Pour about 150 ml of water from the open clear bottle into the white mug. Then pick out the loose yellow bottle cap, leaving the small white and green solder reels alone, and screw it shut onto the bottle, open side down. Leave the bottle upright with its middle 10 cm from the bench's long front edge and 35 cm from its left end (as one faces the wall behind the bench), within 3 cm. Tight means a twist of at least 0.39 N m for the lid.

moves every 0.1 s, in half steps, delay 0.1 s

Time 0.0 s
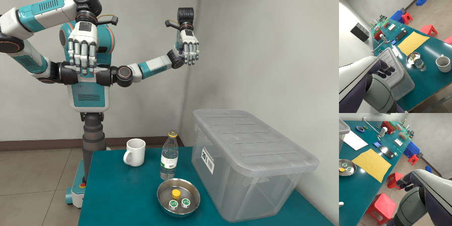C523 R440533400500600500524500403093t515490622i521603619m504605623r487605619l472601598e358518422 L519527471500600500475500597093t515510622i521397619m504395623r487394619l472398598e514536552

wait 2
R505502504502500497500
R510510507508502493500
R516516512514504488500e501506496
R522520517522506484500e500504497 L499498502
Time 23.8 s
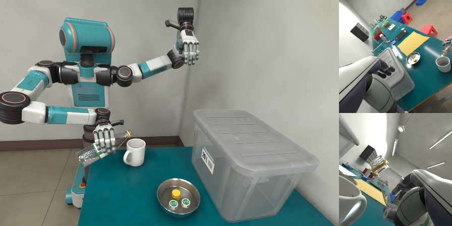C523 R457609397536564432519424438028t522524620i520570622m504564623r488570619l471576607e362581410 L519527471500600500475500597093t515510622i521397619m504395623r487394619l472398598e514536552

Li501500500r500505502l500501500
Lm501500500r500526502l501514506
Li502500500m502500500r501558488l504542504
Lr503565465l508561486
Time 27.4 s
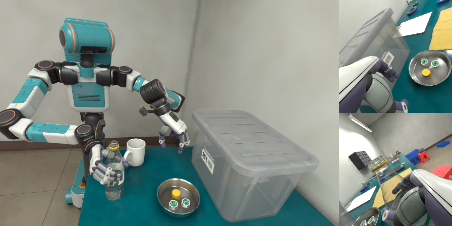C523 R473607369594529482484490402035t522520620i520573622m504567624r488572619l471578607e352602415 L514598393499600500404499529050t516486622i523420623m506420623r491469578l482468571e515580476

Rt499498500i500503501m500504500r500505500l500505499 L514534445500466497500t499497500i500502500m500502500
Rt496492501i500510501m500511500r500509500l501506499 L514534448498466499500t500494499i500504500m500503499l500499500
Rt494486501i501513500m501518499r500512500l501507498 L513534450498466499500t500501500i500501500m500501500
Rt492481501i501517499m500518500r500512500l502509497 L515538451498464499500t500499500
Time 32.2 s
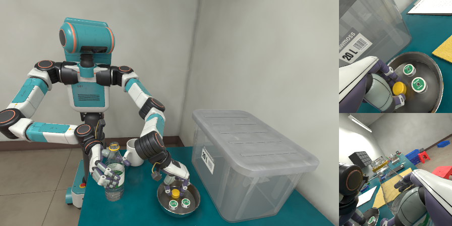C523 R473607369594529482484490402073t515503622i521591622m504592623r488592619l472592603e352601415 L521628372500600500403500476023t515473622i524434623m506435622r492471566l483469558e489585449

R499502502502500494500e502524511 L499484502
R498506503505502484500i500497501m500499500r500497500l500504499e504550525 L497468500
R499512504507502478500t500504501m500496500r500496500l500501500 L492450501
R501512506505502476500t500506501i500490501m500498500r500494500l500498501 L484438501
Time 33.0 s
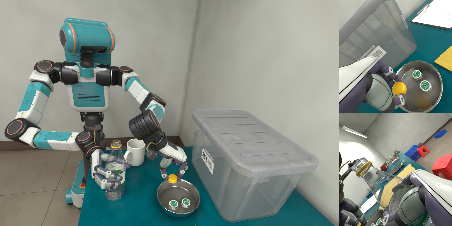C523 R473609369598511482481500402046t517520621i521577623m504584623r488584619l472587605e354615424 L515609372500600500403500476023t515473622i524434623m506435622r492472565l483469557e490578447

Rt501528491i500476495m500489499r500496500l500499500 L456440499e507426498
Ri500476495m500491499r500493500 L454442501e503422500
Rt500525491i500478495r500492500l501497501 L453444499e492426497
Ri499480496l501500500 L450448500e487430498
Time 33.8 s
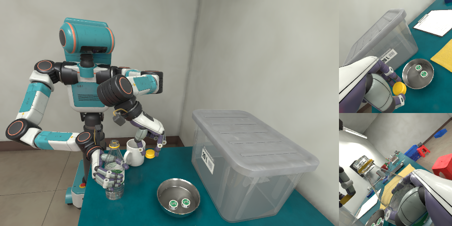C523 R474609369598511482482500402032t517524620i521572622m504571621r488575619l472588605e354616424 L493586372501600500403501475023t515473622i524434623m506435622r492472565l483469557e486550446

Re500502503 L440460500e463452492
L440460500t503478492m500509497r500500498l501500500e462458494
L438466499e458460493
L437470497e456464495
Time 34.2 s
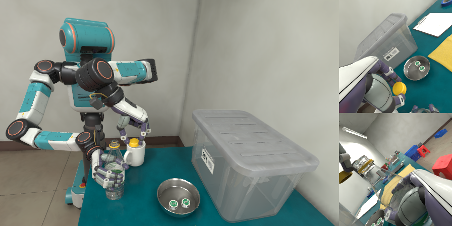C523 R474609369598511482482500402033t517524620i521572622m504571621r488575619l472588605e355617424 L480578371501600500403501476023t515473622i524434623m506435622r492472564l483469557e479540444

R499502502 L440476500e459474491
R500504500e504512508 L450488500e468484493
R500506500t499526492l501496501 L464500498e477488498
L477510500e488496499
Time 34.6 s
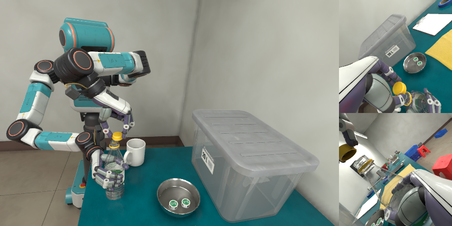C523 R474609369598511482482500402033t517524620i521572622m504571621r488575619l472587605e355617425 L468574371500600500403501476023t515473622i524434623m506434623r492472564l483469556e470533443

R500506500 L487510500e494500498
R500506500i499482496l500499500
hold
Li497514496
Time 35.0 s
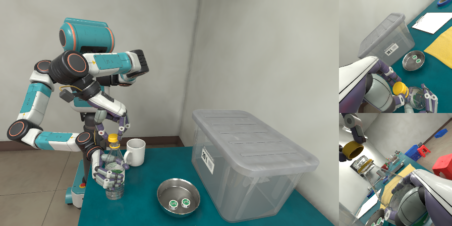C523 R474609370598511482482500402032t517524620i521571622m504571621r488575619l473586605e355617425 L466576371500600500403500476023t515473622i524434623m506434623r492472564l483469556e468533442

Rt498525492l500502500 L500498500
R498506499503502500500
R498506496
R498506496504500498500
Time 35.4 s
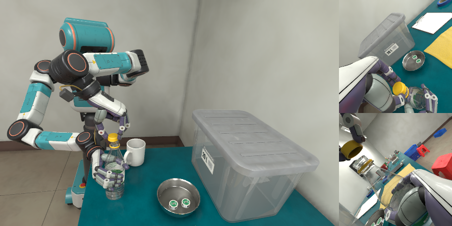C523 R474609369598511482481501402032t517524620i521571622m504571621r488575619l473589604e355617425 L466575371500600500403500476024t515473622i523434623m506435623r492472564l483469556e468533442

R498506496504500498500
R498506496503500500500i499484497l500497501
hold
hold
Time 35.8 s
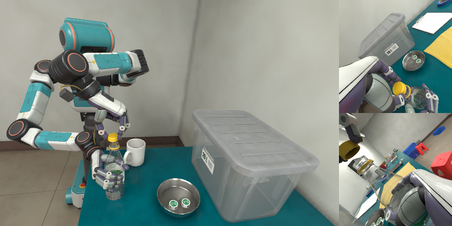C523 R474610369598511482482504402032t517524620i521571622m504571621r488575619l473589604e355617425 L466575371500600500403500476024t515473622i523434623m506435623r492472564l483469556e468533442

hold
L503510502
Rt498524493 L505520504e508498503
L506522502e505496504
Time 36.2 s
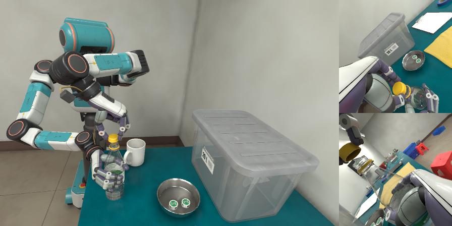C523 R474610369598511482482503402032t517524620i521571622m504571621r488575619l473589604e355617425 L466577371500600500403500476024t515473622i523434623m506435623r492472564l483469556e469533442

L502518501e503498502
L500516500e503502502
L500512500
Lt501479493
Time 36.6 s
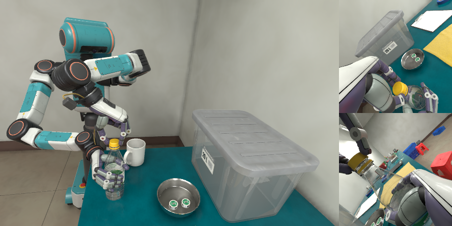C523 R474610369598511482482503402032t516524620i521571622m504571621r488575619l473589604e355616425 L467581371500600500403500476023t516473622i523434623m506435622r492472564l483469556e469533443

L500504500500506500500
L501506498500542500500
L501506498502582501500
Rl500499500 L502504501502602501500e585478557
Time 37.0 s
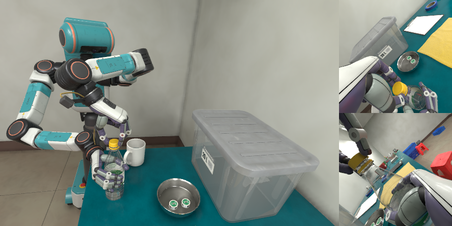C523 R474610369598511482482504402032t516524620i521571622m504571621r488575619l473589604e355617425 L467581371501600500400501497023t516473622i523434623m506435622r492472564l483469556e473532445

L502504501502606501500
L500504500500606500500
Ri500483497l499503499 L500504500499606502500
L500504500500606503500
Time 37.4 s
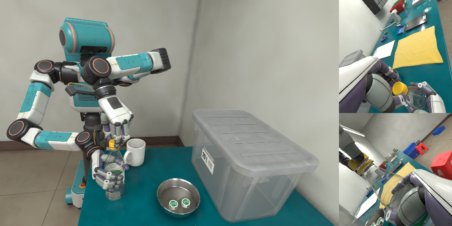C523 R474610369598511482482504402032t516524620i521571622m504571621r488575619l473588604e355617425 L467581371501600500427501568023t515473622i523434623m506435622r492472564l483469556e491530457

Rt499526492i499482496 L500504500502604501500
Rr500494499l500502499 L500504500500600500500e551540539
L500504500500598500500
L501504498499594502500
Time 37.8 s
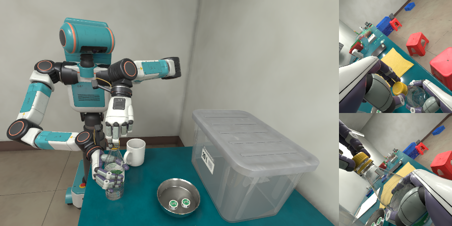C523 R474610369598511482482504402032t516524620i522571622m504571621r488574619l472592603e355617425 L466581371501600500495500600023t515473622i523434623m506435622r492472564l483469556e505537467

Rl500503499 L500504497499592502500
Rl500504499 L498502499500594500500t500478492i499513497e496568469
L500502500502598501500e479572454
Rt498525493l499500500 L503504500502600501500
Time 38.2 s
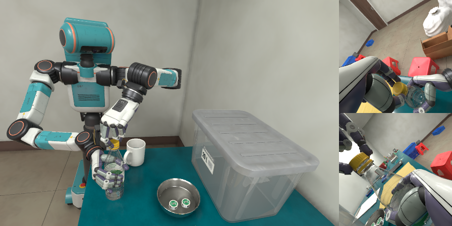C523 R474610369598511482482504402032t516524620i521570622m504571621r488573619l472595602e355617425 L466581371501600500561499580023t515473622i523434623m506435622r492472564l483469556e507549465

L500502500500602500500
L497502500500584500500
L497502500502544501500
hold
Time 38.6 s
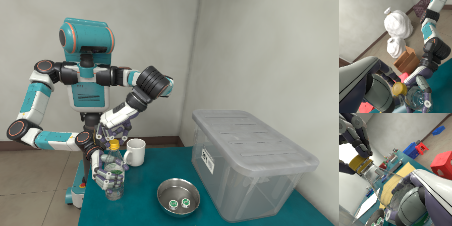C523 R474610369598511482482504402032t516524620i521570622m504571621r488573619l471595602e355617425 L466581371500600499596500527023t514473622i523434623m506435623r492472564l483469556e496555452

Rr500497500l501501500 L500502500500502500500
hold
hold
Rr501497499l500499501 Lt501488496i499507498m500505498r500500499
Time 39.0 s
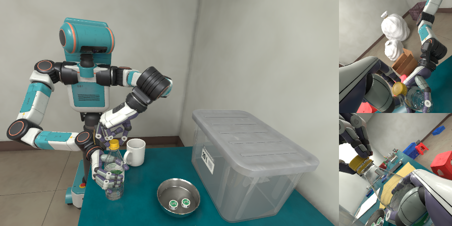C523 R474610369598511482482504402032t516524620i521570622m504571621r488573619l472596602e355617425 L466581371499600500597501524023t514473622i523434623m506435623r492472564l483469556e494555451

Lt500499500i500501500m500501500r500500499
Lt500501500i500499500m500499500r499500500
Rr500495499l500498501 Li500499500r499500500
Lt500500499i500499500m500499500r500500499
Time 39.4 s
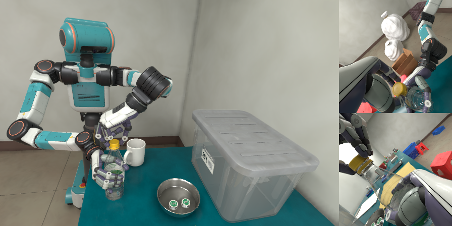C523 R474610369598511482482504402032t516524620i521570622m504571621r488573619l472594602e355617425 L466581371499600500597501524027t514475622i523433623m506434623r492472564l483469556e494555451

L500500500i500499500m500498500r500500499
Rl500498501 Lt500504500i500495500m500495500
Lt501508500i500491500m500491500r500500504l500501505
Lm500492500r499498509l499500509
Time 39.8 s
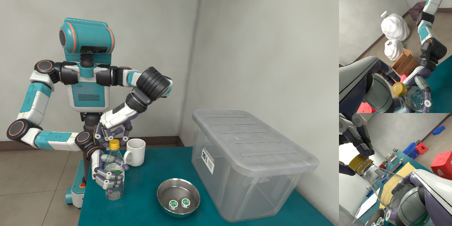C523 R474610369598511482482504402032t516524620i521570622m504571621r488573619l472592603e355617425 L466581371500600500597500524032t514477621i523430623m506431623r492472564l483469556e494555450

Lt501503500l500500507
Lr500499504l500498509
Lr500499503
L500500500501482498500r500499503l500499505
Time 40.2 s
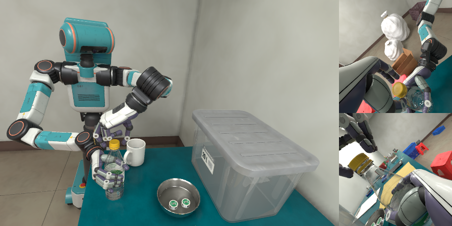C523 R474610369598511482482504402032t516524620i521570622m504571621r488573619l472592603e355617425 L466581371500600500597500524043t515482621i523424623m506424623r492470573l482469566e494555450

L501500498501442498500m501500500r500499503
L503500500500412500500r500499502l500499502e568494569
L502498501499402502500l500499502
L499498502499402502500
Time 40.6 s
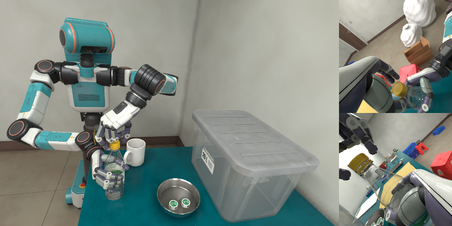C523 R474610369598511482482504402032t516524620i521570622m504571621r488573619l472592603e355617425 L467581371501600501575499566043t515482621i523424623m507424623r492469577l482468569e503554458

L497500500497406500500
L499500502497406500500
L500498500500406500500e490460503
L498498499500406500500
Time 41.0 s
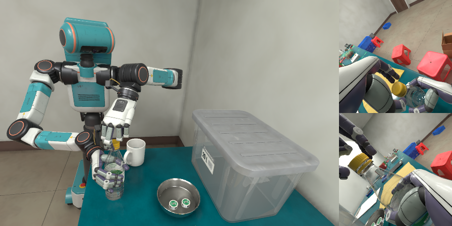C523 R474610369598511482482504402032t516524620i521570622m504571621r488573619l472592603e355617425 L466581371500600500513500599043t515482621i523424623m507424623r492468578l482468570e509549467

L498498499500404500500
L500500500500402500500e453468459
L500500500500402500500
L498500499500402500500e433474447
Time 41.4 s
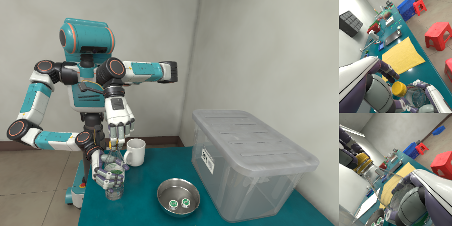C523 R474610369598511482482504402032t516524620i521570622m504571621r488573619l472592603e355617425 L466581371500600500444500583043t515482621i523424623m507424623r492468578l482468570e502541461

L498500499500400500500
Rt498525493l501501500 L499498502501412498500
L499502502503450500500
hold
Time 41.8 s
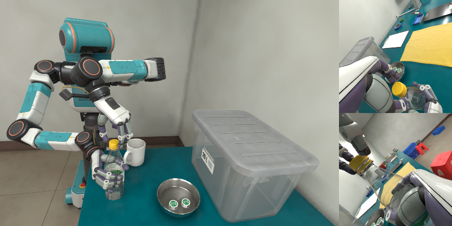C523 R474610369598511482482504402032t516524620i521570622m504571621r488573619l473592603e355617425 L466581371500600499405500531043t515482621i523424623m507424623r492468578l482468570e487538450

hold
hold
hold
Rl499501500
